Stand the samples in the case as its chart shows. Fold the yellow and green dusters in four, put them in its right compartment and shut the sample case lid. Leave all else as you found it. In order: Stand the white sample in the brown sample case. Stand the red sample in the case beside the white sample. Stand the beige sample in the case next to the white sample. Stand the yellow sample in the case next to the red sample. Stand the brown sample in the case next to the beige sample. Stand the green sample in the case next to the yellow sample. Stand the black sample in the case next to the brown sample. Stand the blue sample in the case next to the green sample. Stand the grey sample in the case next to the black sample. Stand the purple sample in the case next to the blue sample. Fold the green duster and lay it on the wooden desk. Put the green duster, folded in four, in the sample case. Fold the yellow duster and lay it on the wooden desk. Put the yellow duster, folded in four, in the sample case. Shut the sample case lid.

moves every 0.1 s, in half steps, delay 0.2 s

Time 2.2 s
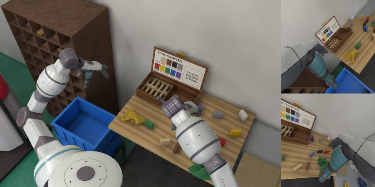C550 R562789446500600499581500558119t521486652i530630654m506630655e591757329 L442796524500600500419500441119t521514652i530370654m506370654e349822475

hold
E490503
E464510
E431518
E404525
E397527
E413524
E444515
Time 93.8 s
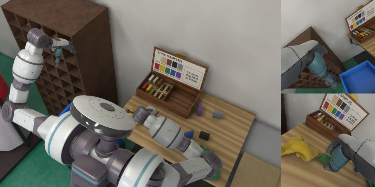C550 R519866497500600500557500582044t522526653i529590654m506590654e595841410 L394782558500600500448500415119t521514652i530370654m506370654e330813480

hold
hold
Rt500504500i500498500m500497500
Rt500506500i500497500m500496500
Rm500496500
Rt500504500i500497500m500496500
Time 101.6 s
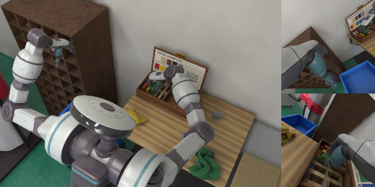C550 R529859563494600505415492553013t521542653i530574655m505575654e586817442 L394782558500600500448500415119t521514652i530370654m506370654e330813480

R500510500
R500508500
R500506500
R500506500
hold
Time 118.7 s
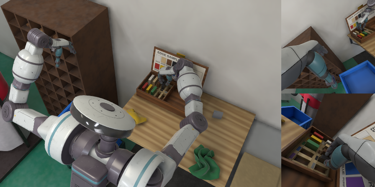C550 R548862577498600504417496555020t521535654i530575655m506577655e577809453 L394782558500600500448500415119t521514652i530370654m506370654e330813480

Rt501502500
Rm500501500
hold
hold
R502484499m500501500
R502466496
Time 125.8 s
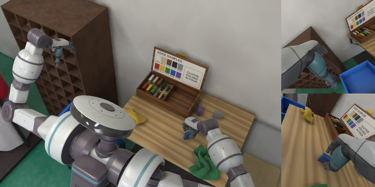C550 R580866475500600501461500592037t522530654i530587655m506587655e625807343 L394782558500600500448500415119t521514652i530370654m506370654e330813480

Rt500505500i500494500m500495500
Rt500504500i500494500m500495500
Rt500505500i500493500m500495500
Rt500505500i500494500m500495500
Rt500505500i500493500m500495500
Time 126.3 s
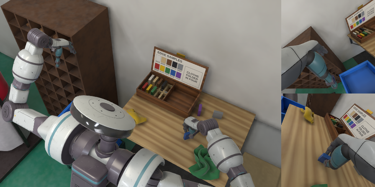C550 R580866475500600501461500592021t522537654i530578655m506580655e625807343 L394782558500600500448500415119t521514652i530370654m506370654e330813480

Rt500501500i500498500m500495500
Ri500499499m500495500
Rt500506498i500495498m500499499
Rt501513496i499491497m500498498
Rt501519495i499487497m500497498
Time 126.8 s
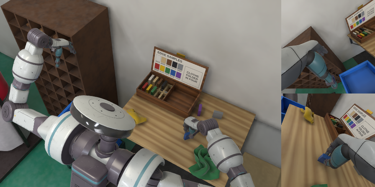C550 R580866475500600501461500592015t522539654i530574655m506575655e625807343 L394782558500600500448500415119t521514652i530370654m506370654e330813480

Rt502519494i499487496m500495498
Ri500487496
hold
hold
R500484500
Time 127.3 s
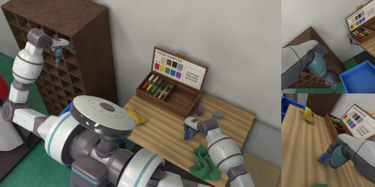C550 R580866475500600501461499592013t521541653i530573655m506575654e625807343 L394782558500600500448500415119t521514652i530370654m506370654e330813480

R500466500
R497442505499498498500e509478511
R492428512500494500500e510476521
R483414527500488500500
R478414542501484502500
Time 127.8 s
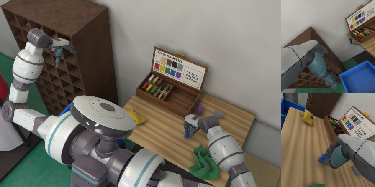C550 R580856476501600501460500592013t521541653i530573655m506576654e626804345 L394782558500600500448500415119t521514652i530370654m506370654e330812480

R469430563500480503500
R462454579500480503500
R454478588501480502500
R451490594501480502500
R451496594501480502500e480518616
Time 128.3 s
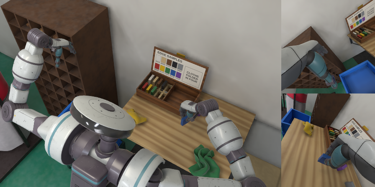C550 R571841492499600501446498584013t521541653i530573655m506576654e626806366 L394782558500600500448500415119t521514652i530370654m506370654e330812480

R452498595503482500500e476512614
R452498595503482500500e472510610
R451500594503482500500e466510609
R452496595503482500500
R451498594503482500500
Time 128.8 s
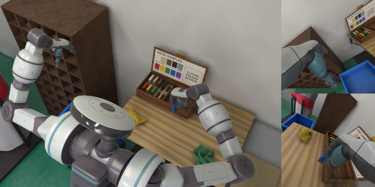C550 R559840516497600502432497573013t521541653i530573655m506576654e620810395 L394782558500600500448500415119t521514652i530370654m506370654e330812480

R451498594503482500500
R451498594503482500500
R452498595503482500500
R451504594503482500500e439490595
R452522590503488500500e439494586
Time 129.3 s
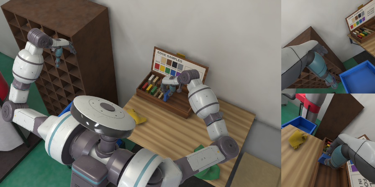C550 R548840537496600502422496563013t521541653i530573655m506576654e610811416 L394782558500600500448500415119t521514652i530370654m506370654e330812481

R457536583503494500500e440502571
R468558561e449518551
R481564542e462524529
R491560521e479524510
R498546507
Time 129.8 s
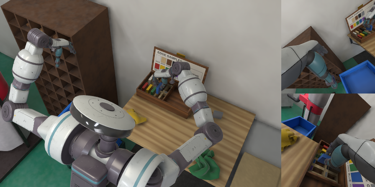C550 R537850558495600502417495556013t521541653i530573655m506576654e593812438 L394782558500600500448500415119t521514652i530370654m506370654e330812480

R502526499
Rt504518495i499487495m500494497
hold
hold
R500502500
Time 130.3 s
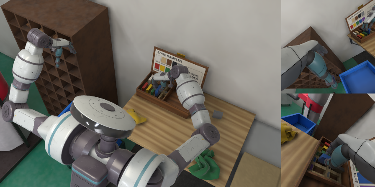C550 R537856559495600503418494556013t522541653i530573655m506575654e591815438 L394782558500600500448500415119t521514652i530370654m506370654e330812480

R500504500
R502506499501502502500
R502508496503502503500
R502510496503502503500
R503508497503502503500
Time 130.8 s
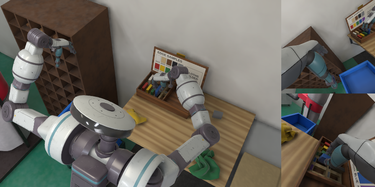C550 R537857559495600504418494557013t522541654i530573655m505575654e592815437 L394782558500600500448500415119t521514652i530370654m506370654e330813480

R502506499
R500504500
R498504501
R500506500
R500508500
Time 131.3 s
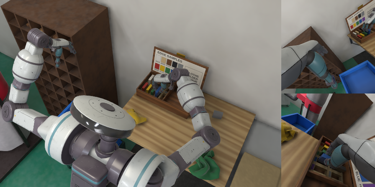C550 R537859558493600505419491558013t522541654i530573655m505575654e592818436 L394782558500600500448500415119t521514652i530370654m506370654e330813480

R500500500
hold
hold
hold
hold
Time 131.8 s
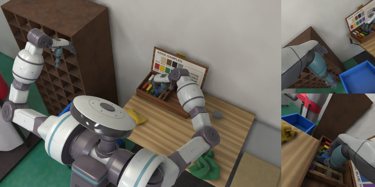C550 R537859558493600505419492558013t522541654i530573655m505575654e592818436 L394782558500600500448500415119t521514652i530370654m506370654e330813480

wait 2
R500500500500498500500
R500500500497496500500
R500498500496494498500
R500498500496494498500t502518495m501496499
hold
R500502500
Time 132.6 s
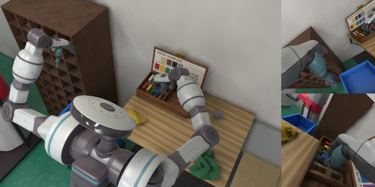C550 R537859558493600503417493556013t522541654i530573655m505575654e591817437 L394782558500600500448500415119t521514652i530370654m506370654e330813480

hold
R500506500
R500508500
R500510500
R500500500
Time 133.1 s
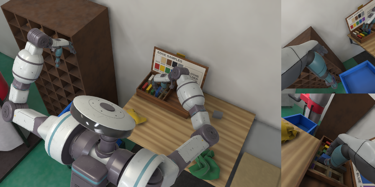C550 R537859558494600503416493555013t521541654i530573655m506575654e591817437 L394782558500600500448500415119t521514652i530370654m506370654e330812480

hold
hold
hold
hold
hold
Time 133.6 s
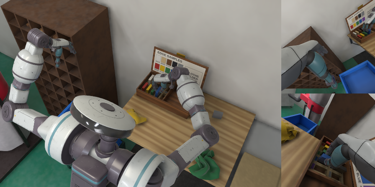C550 R537859558494600503416493555013t521541654i530573655m506575654e591817437 L394782558500600500448500415119t521514652i530370654m506370654e330813480

hold
R500500500500502500500
hold
R501498502502504499500
R501498502
R500500500
R500504500
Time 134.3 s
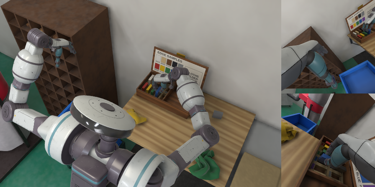C550 R537859558495600503418494556013t521541654i530573655m506575654e591817437 L394782558500600500448500415119t521514652i530370654m506370654e330813480

R500508500
R500510500
R500510500
R500508500
R500506500
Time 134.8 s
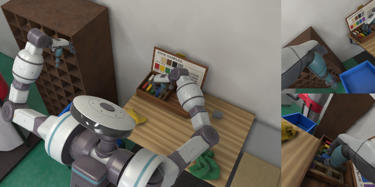C550 R537861558495600503418494556013t521541654i530573655m506575654e591818437 L394782558500600500448500415119t521514652i530370654m506370654e330813480

hold
Rt503519494m500495498
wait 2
Rt502509497i500494498m500497499
Rt500499500i500499500m501500500
Ri500501500m500501500
hold
Rt500500499i500501500m500501500
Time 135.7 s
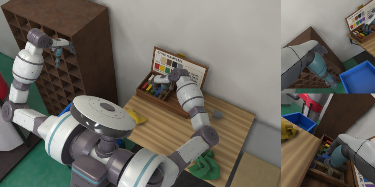C550 R537862558495600503418494556015t521539654i530574655m507575655e591818436 L394782558500600500448500415119t521514652i530370654m506370654e330813480

Rt500499500i500501500m500502500
Rt500496500i500504500m500504500
Rt500496500
Rt500498500i500504500m500502500
Rm500499500
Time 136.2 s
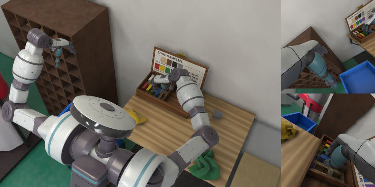C550 R537862558494600503418494556021t521536654i530577655m506579655e591818436 L394782558500600500448500415119t521514652i530370654m506370654e330813480

Rt500501500i500500499m500499500
hold
Rt500501500
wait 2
R500486500
R503468497
R510446494500504500500
